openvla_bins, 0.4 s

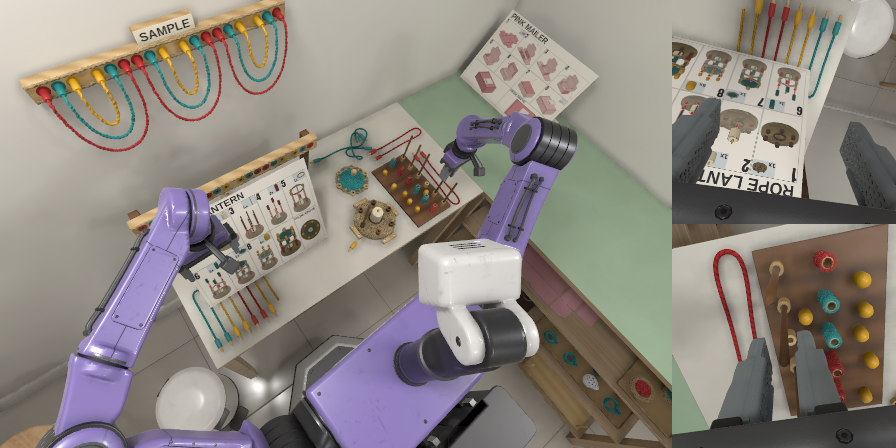R 364 -163 1185, -9 44 89, -81 48 -32, 22. L -259 75 754, -9 44 89, -78 53 -34, 94. Base. Camera 1096, 9 -44 -89

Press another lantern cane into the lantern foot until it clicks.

126 141 155 128 128 128 60 128 128 128 128 128 128 255 128 128 128
